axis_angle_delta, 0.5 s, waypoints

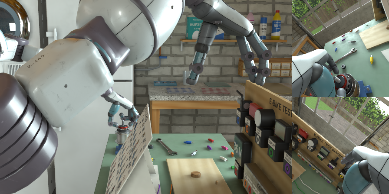R 694 -367 473, 0 0 -100, 100 0 0, 119, tips 21 -14 152, 30 130 154, 6 130 155. L 583 468 117, -1 0 -100, -99 -12 1, 28, tips 24 -24 134, 25 -91 135, 9 -54 92. Base. Camera 389 -1052 584, 19 96 -21, 98 -19 1

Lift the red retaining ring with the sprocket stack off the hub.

right position: 0.0 0.0 0.0; thumb: 0.0 0.0 0.0
left rotation: 0.03 -0.98 0.20 0.1; gripper: 1.7; thumb: 0.0 -0.6 0.0; index: 0.1 0.9 0.0; middle: 0.0 0.0 0.0
base: 0.0 0.0 0.0
